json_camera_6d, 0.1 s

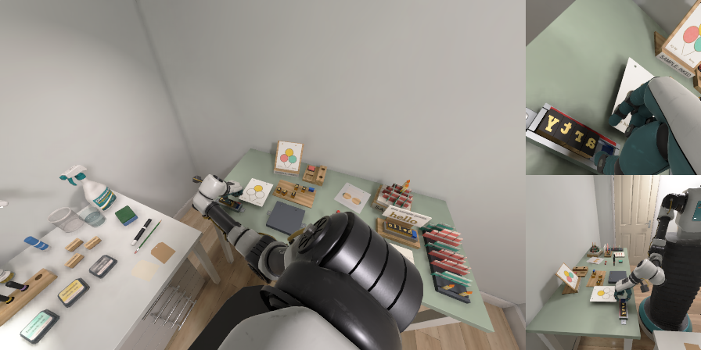R -148 111 843, 1 72 69, 44 -62 64, 19, tips 15 23 124, 15 71 125, 7 43 74, -10 40 65, -22 40 58. Base. Head -51 44. Camera 1531, 0 -72 -70
{"arm": {"position": [-0.148, 0.111, 0.843], "rotation": [-0.896, -0.303, 0.325, 0.444, -0.624, 0.643], "gripper": 0.019, "thumb": [0.015, 0.023, 0.124], "index": [0.015, 0.071, 0.125], "middle": [0.007, 0.043, 0.074], "ring": [-0.010, 0.040, 0.065], "little": [-0.022, 0.040, 0.058]}, "base": [0.000, 0.000, 0.000], "head": [-0.889, 0.767]}

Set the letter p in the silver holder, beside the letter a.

{"arm": {"position": [-0.096, 0.090, 0.843], "rotation": [-0.861, -0.303, 0.409, 0.506, -0.601, 0.619], "gripper": 0.020, "thumb": [0.015, 0.023, 0.124], "index": [0.015, 0.071, 0.125], "middle": [0.007, 0.043, 0.074], "ring": [-0.010, 0.040, 0.065], "little": [-0.021, 0.040, 0.059]}, "base": [0.000, 0.000, 0.000], "head": [-0.888, 0.767]}
